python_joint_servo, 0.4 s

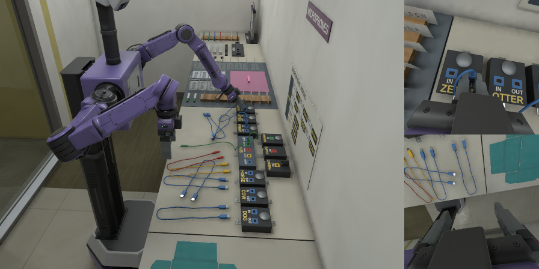R joints 78 98 129 120 -15 -147 85, 343 -430 331, 0 0 -100, 0 -100 0, 94. L joints 120 21 -3 88 -40 13 12, 644 388 63, 66 1 -75, 0 -100 -2, 15. Torso joints 767. Base. Camera 508 -1311 951, -5 84 -54, 100 6 0
right.servo_j([1.360, 1.709, 2.253, 2.095, -0.259, -2.566, 1.486])
right.gripper.move(0.094)
left.servo_j([2.095, 0.374, -0.061, 1.545, -0.698, 0.233, 0.202])
left.gripper.move(0.015)
torso.move(0.767)
base.move(0.000, 0.000, 0.000)

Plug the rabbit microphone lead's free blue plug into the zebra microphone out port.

right.servo_j([1.350, 1.686, 2.264, 2.084, -0.249, -2.588, 1.514])
left.servo_j([2.033, 0.382, -0.040, 1.500, -0.705, 0.221, 0.206])
left.gripper.move(0.000)
torso.move(0.766)
